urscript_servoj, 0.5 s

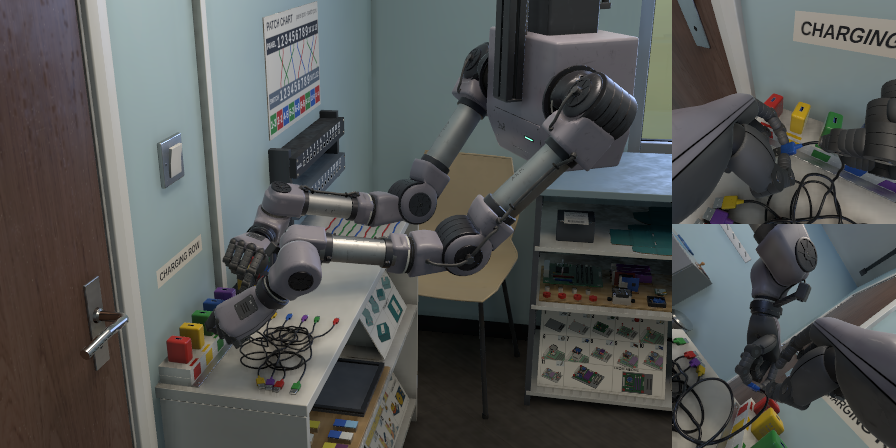R joints 32 -10 71 67 -61 -91, 667 31 136, 53 56 -64, 8 72 69, 6, tips 21 28 125, 22 65 125, 5 34 76, -11 32 67, -26 33 61. L joints 36 -11 64 10 -58 27, 696 79 72, 6 -58 -81, -97 -21 8, 4, tips 15 -33 108, 22 -58 110, 5 -45 63, -12 -43 56, -28 -40 51. Torso joints 457. Base. Camera 841 1479 785, -23 -91 -34, -97 25 -3
servoj([0.5665, -0.1686, 1.2381, 1.1736, -1.0713, -1.5885]) # right
rq_move(238) # right
set_thumb([0.021, 0.028, 0.125]) # right
set_index([0.022, 0.065, 0.125]) # right
set_middle([0.005, 0.034, 0.076]) # right
set_ring([-0.011, 0.032, 0.067]) # right
set_little([-0.026, 0.033, 0.061]) # right
servoj([0.6292, -0.1979, 1.1137, 0.1746, -1.0143, 0.4655]) # left
rq_move(245) # left
set_thumb([0.015, -0.033, 0.108]) # left
set_index([0.022, -0.058, 0.110]) # left
set_middle([0.005, -0.045, 0.063]) # left
set_ring([-0.012, -0.043, 0.056]) # left
set_little([-0.028, -0.040, 0.051]) # left
set_torso([0.457])
set_base([0.000, 0.000, 0.0000])

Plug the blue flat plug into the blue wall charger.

rq_move(237) # right
set_middle([0.005, 0.034, 0.077]) # right
set_ring([-0.010, 0.032, 0.068]) # right
servoj([0.6047, -0.1969, 1.1759, 0.2332, -1.0420, 0.5745]) # left
rq_move(255) # left
set_thumb([0.016, -0.039, 0.106]) # left
set_index([0.021, -0.051, 0.107]) # left
set_ring([-0.012, -0.042, 0.056]) # left
set_little([-0.027, -0.040, 0.051]) # left
set_base([0.000, 0.000, -0.0001])
